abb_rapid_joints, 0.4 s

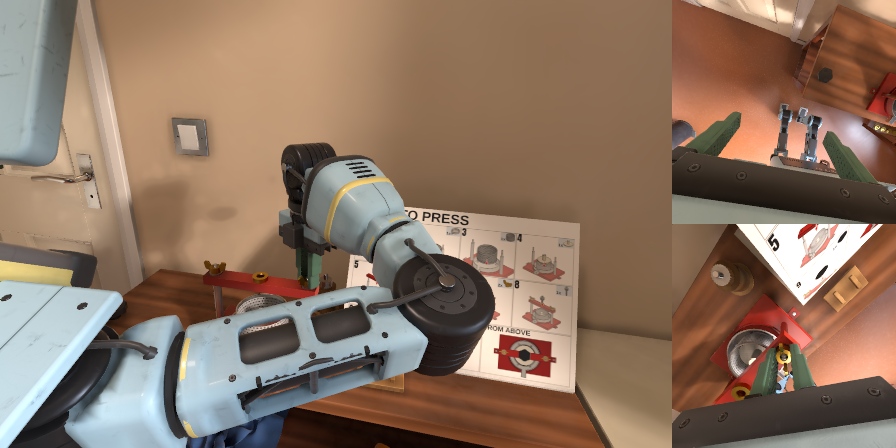R joints 141 73 -84 114 -77 107 -99, 439 -383 159, 0 0 -100, -61 -79 0, 18. L joints 164 40 -80 102 130 -115 75, 388 191 351, 0 0 -100, 0 -100 0, 110. Torso joints 277. Base. Camera -105 -489 484, 93 10 -36, 12 -99 4
T_ROB_R: MoveAbsJ [140.9,72.9,-84.3,113.7,-76.8,107.1,-99.0], vmax, fine, tool0;
T_ROB_R: g_MoveTo 17.7;
T_ROB_L: MoveAbsJ [164.2,40.2,-79.5,102.3,130.5,-115.2,74.6], vmax, fine, tool0;
T_ROB_L: g_MoveTo 110.0;
Set_torso [277.5];
Set_base [0.0,0.0,0.0];

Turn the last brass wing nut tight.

T_ROB_R: MoveAbsJ [142.9,72.9,-86.7,113.7,-76.5,106.4,-56.0], vmax, fine, tool0;
T_ROB_R: g_MoveTo 0.2;
